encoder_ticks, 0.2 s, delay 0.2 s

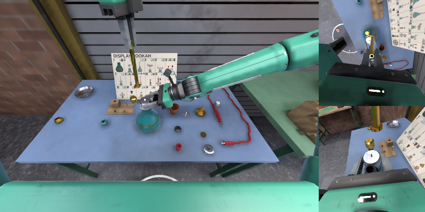R joints 119 29 -130 121 -125 -9 43, 479 59 188, 5 90 -44, 100 -6 -1, 53. L joints 132 28 -97 93 -53 101 130, 504 91 425, 0 0 -100, 89 -45 0, 14. Torso joints 474. Base. Head 0 48. Camera 133 0 543, 67 0 -75, 0 -100 0
3406,2382,573,3425,628,1943,2541,53,3546,2363,949,3108,1451,3192,3528,14,474,0,0,2048,2048,2594

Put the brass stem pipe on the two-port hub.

3405,2379,570,3426,628,1944,2541,44,3558,2346,917,3178,1467,3118,3750,0,474,0,0,2048,2048,2594
